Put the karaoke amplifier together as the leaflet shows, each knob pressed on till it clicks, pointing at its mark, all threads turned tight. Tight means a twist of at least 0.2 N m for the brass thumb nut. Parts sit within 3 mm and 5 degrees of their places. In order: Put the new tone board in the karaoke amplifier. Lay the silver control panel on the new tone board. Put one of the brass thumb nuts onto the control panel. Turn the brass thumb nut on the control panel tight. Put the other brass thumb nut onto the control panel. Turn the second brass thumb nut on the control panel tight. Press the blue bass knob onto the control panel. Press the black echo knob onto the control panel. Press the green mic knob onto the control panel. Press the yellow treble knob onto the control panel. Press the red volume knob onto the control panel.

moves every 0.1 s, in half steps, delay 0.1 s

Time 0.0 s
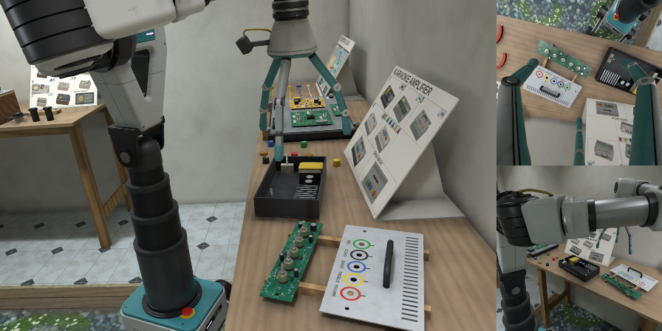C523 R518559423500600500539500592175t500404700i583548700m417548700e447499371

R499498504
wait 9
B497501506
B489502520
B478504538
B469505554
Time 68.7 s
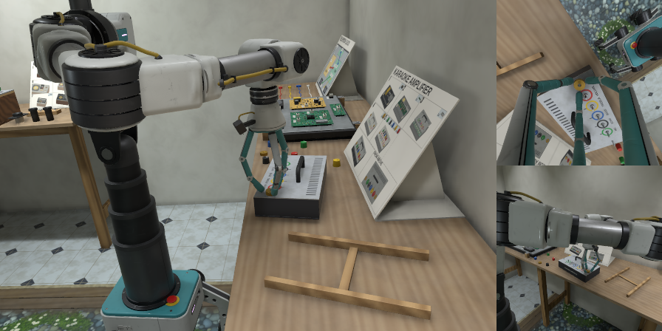C523 R505600454500600500460499592029t500479699i518511700m481511700e450522385

R497498501500352500500t500499500
R499498502500352500500e497492497
R497498503500352500500
R499498502500354500500
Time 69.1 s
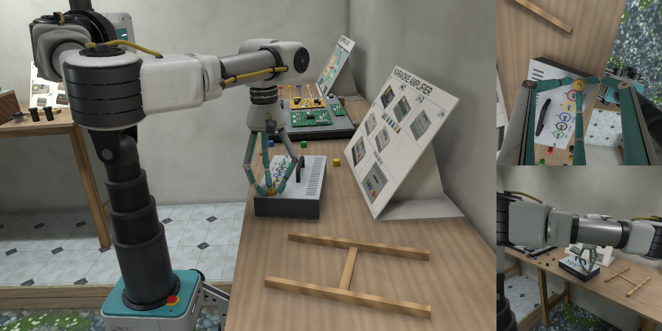C523 R505600454500600500405500531031t500478699i519511700m481511700e450522385

R499496504500354500500
R499496502500352500500
R497498501500352500500e495492496
R497498501500352500500
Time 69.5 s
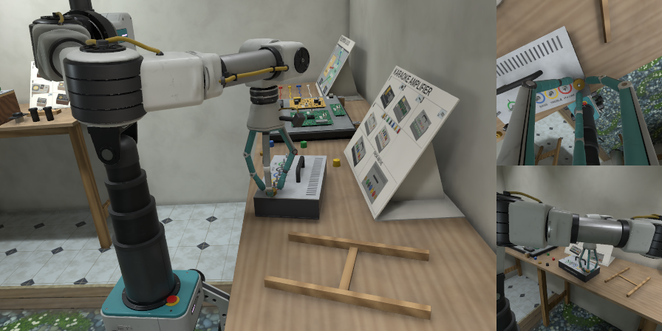C523 R505600454499600500414500450031t500478699i519511700m481511700e451521385

R499498502500352500500
R499498504500352500500
R499498504500352500500e495494496
R499498502500352500500
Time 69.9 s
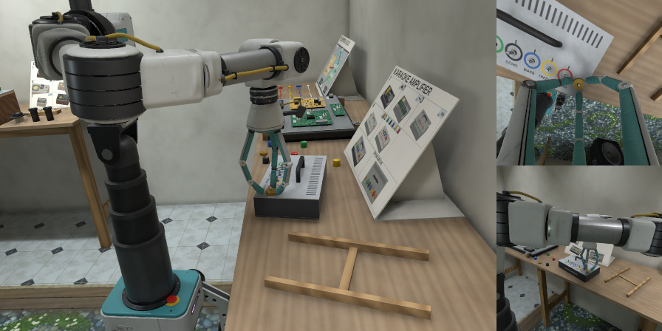C523 R505600454500600500480500402031t500478699i519511700m481511700e451520385

R497496501500352500500
R497498501500352500500
R497498501500354500500e495492496
R499498502500354500500
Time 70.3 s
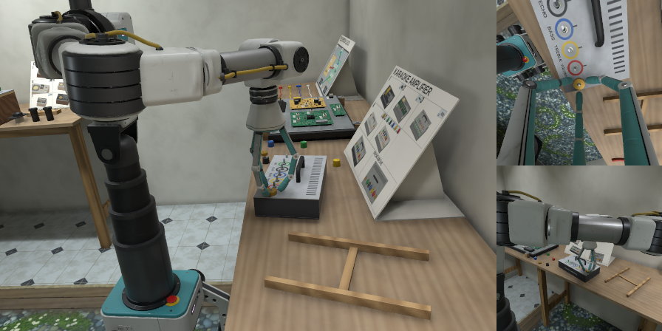C523 R505600454500600500560500420031t500478699i519511700m481511700e451519385

R499498504500352500500
R499502504500352500500
R497502503500378500500
R497502501499422502500
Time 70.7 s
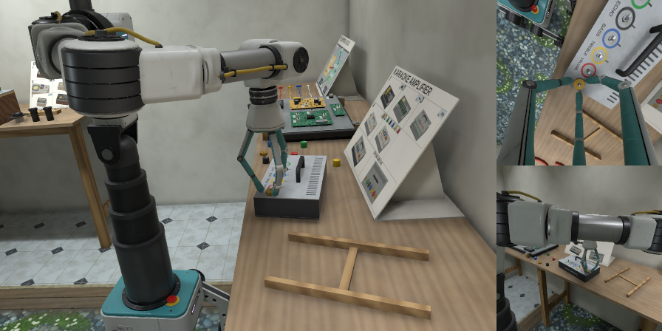C523 R505600454500600500600500492031t500478699i519511700m481511700e451518385

hold
hold
R499498504500498500500
hold
